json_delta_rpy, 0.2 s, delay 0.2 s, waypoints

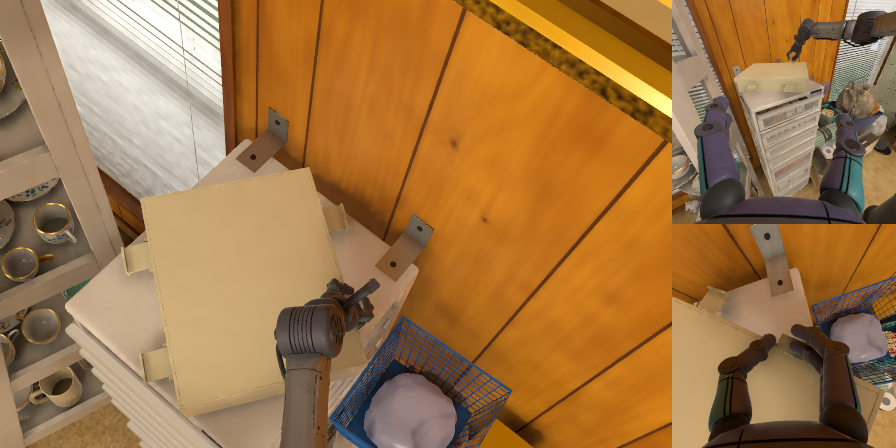R 422 -533 88, 50 -45 -74, -78 -60 -17, 11, tips 0 -12 96, 8 11 97, -8 9 96. L 283 71 161, 28 -96 -7, -95 -27 -14, 83, tips 0 50 96, 8 -49 97, -8 -49 97. Camera 58 -374 1032, 45 -14 -88, -10 -99 10

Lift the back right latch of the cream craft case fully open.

{"right": {"position": {"x": 1.8, "y": -3.9, "z": -8.0}, "rotation": {"roll": 0.3, "pitch": 0.4, "yaw": -0.4}, "grip": 0.16, "thumb": {"thumb_x": 0.0, "thumb_y": -0.3, "thumb_z": -0.5}, "index": {"index_x": 0.0, "index_y": 0.8, "index_z": -0.2}, "middle": {"middle_x": 0.0, "middle_y": 6.2, "middle_z": 2.5}}, "left": {"position": {"x": 0.8, "y": 0.2, "z": -1.0}}}
